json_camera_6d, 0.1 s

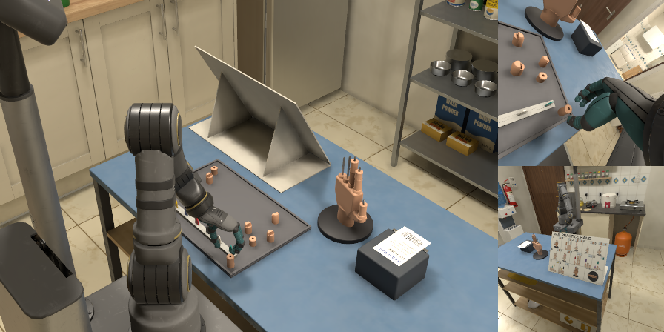R -53 182 1503, 1 80 59, 94 19 -27, 28, tips 13 19 104, 20 60 105, 5 60 106. Base. Camera 1111, 0 -80 -59
{"arm": {"position": [-0.053, 0.182, 1.503], "rotation": [0.334, -0.561, 0.758, 0.943, 0.194, -0.272], "gripper": 0.028, "thumb": [0.013, 0.019, 0.104], "index": [0.020, 0.060, 0.105], "middle": [0.005, 0.060, 0.106]}, "base": [0.000, 0.000, 0.000]}

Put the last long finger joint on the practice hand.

{"arm": {"position": [-0.048, 0.188, 1.506], "rotation": [0.334, -0.561, 0.758, 0.943, 0.194, -0.272], "gripper": 0.028, "thumb": [0.013, 0.019, 0.104], "index": [0.020, 0.060, 0.105], "middle": [0.005, 0.060, 0.106]}, "base": [0.000, 0.000, 0.000]}
